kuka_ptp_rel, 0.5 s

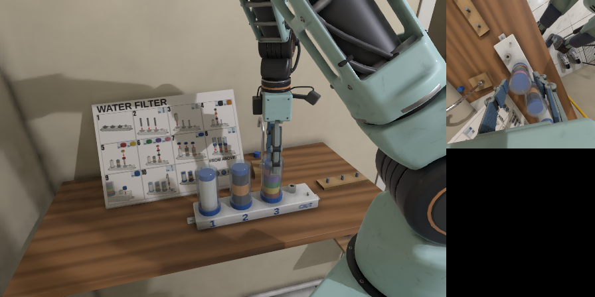R joints -38 36 -76 125 45 54 70, 371 -151 1009, 0 0 -100, -71 71 0, 65. Torso joints 414. Base. Camera 0 335 1367, 67 -58 -47, -68 -74 -5

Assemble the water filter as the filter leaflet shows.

PTP_REL {A1 7.24, A2 -10.22, A3 11.96, A4 0.08, A5 -12.45, A6 -6.62, A7 -44.09}
SET_torso({t1 -1.1})
